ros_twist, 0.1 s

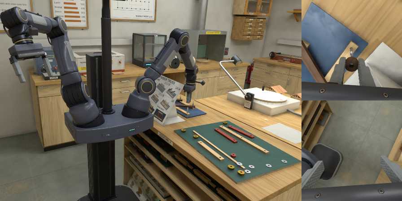R 254 -390 441, 35 20 -91, 50 -86 0, 110. L 3 598 118, 0 0 -100, 51 -86 0, 23. Base. Camera 1236 -487 675, -80 50 -33, 51 86 4

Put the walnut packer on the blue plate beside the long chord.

right_twist: {linear: {x: 0.000, y: 0.000, z: 0.000}, angular: {x: 0.00, y: 0.00, z: 0.00}}
right_gripper: {position: 0.110}
left_twist: {linear: {x: 0.004, y: 0.001, z: -0.083}, angular: {x: 0.00, y: 0.00, z: 0.00}}
left_gripper: {position: 0.013}
cmd_vel: {linear: {x: 0.000, y: 0.000}, angular: {z: 0.00}}
